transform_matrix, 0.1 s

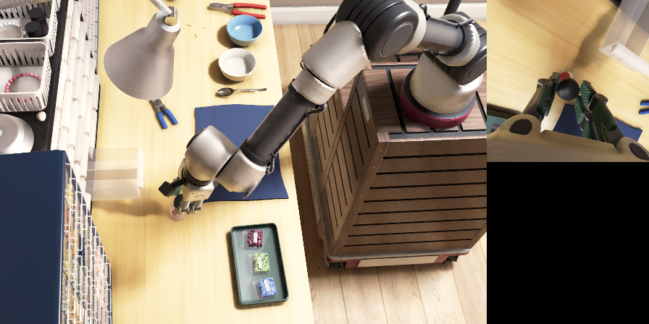R 500 -723 70, -11 -25 -96, -98 -16 15, 38. Camera 1145 -684 1250, -53 7 -84, 7 100 4
matrix: 0.188 -0.976 -0.105 0.500 -0.956 -0.158 -0.246 -0.723 0.224 0.147 -0.964 0.070; gripper: 0.038

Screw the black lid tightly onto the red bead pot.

matrix: 0.208 -0.968 -0.142 0.507 -0.914 -0.140 -0.381 -0.726 0.349 0.209 -0.914 0.063; gripper: 0.028
